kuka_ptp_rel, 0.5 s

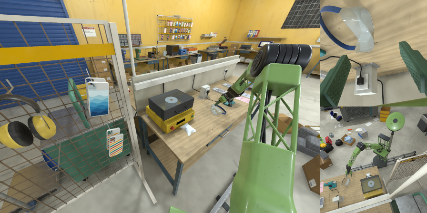R joints 7 43 89 35 24 108, 1048 -58 166, 47 18 -86, -55 82 -13, 79. Torso joints 621. Base. Head 18 34. Camera 24 222 741, 78 26 -56, 31 -95 0

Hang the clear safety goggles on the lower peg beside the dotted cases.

PTP_REL {A1 -0.17, A2 6.61, A3 -8.88, A4 17.14, A5 -0.51, A6 -4.32}
